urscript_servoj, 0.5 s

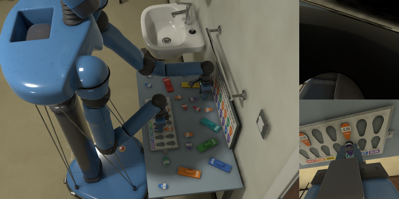R joints -33 -7 115 0 -108 32, 335 -53 38, 0 -1 -100, 0 -100 1, 27. L joints -8 30 65 0 -95 13, 610 138 38, 0 0 -100, 8 -100 0, 40. Torso joints 659. Base. Camera 243 -975 1440, 3 62 -78, 99 -10 -4
servoj([-0.5730, -0.1308, 2.0152, -0.0059, -1.8894, 0.5670]) # right
rq_move(183) # right
servoj([-0.1455, 0.5309, 1.1334, 0.0030, -1.6645, 0.2231]) # left
rq_move(147) # left
set_torso([0.659])
set_base([0.000, 0.000, 0.0000])

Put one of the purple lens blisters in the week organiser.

servoj([-0.5699, -0.1338, 1.9992, -0.0047, -1.8686, 0.5700]) # right
rq_move(193) # right
servoj([-0.1435, 0.5437, 1.0951, 0.0015, -1.6329, 0.2207]) # left
set_base([0.000, 0.000, 0.0004])
